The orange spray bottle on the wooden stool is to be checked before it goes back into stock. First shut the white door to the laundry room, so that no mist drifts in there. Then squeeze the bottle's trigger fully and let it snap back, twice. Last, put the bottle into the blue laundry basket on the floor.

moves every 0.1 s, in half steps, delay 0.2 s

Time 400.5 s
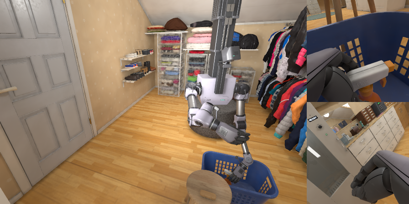C523 R614604406595531508509500400000t512541624i521550625m505551626r489551622l471552609e576636495 L674793505463589527561501580060t515491624i524416626m505416626r486415622l464415610e700686555

L534422475
L530410476t500503500i500496500m500496500r500497500l499497500
L525400482r500496500
L515392489t500503500
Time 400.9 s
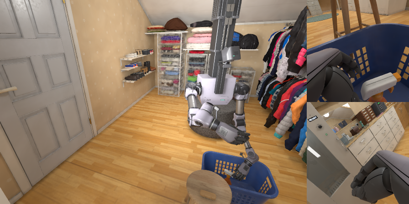C523 R614604406595531508509500400000t512541624i521550625m505551626r489551622l471552609e576636495 L681778501464589527561501580060t515491624i524415626m505415626r486415622l464415610e704687567

L508386495t500505500i500496500m500496500r500495500l499497499
L500388498t500504500i500497500m500497500r500497500
L500402500t500506500i501495500m500495500r500495500l499495498
L498424500500500502500t500503500i500498500m500498500r500498500l500498499
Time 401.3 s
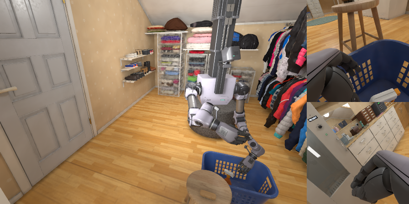C523 R614604406595531508509500400000t512541624i521550625m505551626r489551622l471552609e576636495 L684755499464589527561501580070t515496624i524410626m505410626r485410622l463411609e710685578

L500450500t500505500i500495500m500495500r500495500l499496498
L500474500t500506500i501494500m500493500r499494500l499493497
L500490500l499493497
Lt500503500
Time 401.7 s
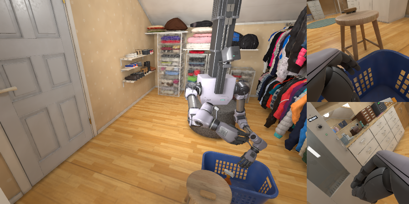C523 R614604406595531508509500400000t512541624i521550625m505551626r489551622l471552609e576636495 L684741499464589526560501580081t515502624i525405626m505405626r485405622l463409608e714684583

Lr500499500
hold
hold
hold
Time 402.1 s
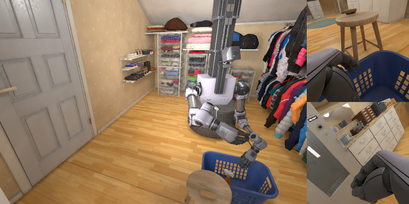C523 R614604406595531508509500400000t512541624i521550625m505551626r489551622l471552609e576636495 L684740499463589527561501580090t515506624i525401626m505401626r485401622l462406607e715684583

hold
hold
hold
hold
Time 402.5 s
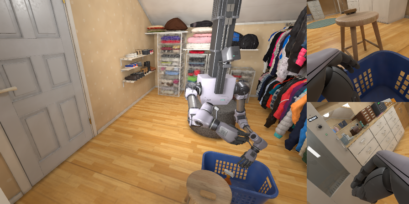C523 R614604406595531508509500400000t512541624i521550625m505551626r489551622l471552609e576636495 L684740499463589527561501580090t515506624i525401626m505401626r485401622l462406607e715684583

hold
hold
hold
hold
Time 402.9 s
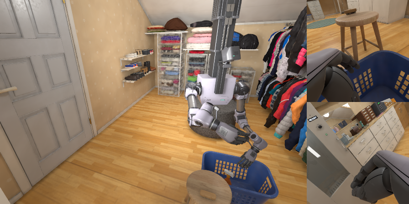C523 R614604406595531508509500400000t512541624i521550625m505551626r489551622l471552609e576636495 L684740499463589527561501580090t515506624i525401626m505401626r485401622l462406607e715684583

done
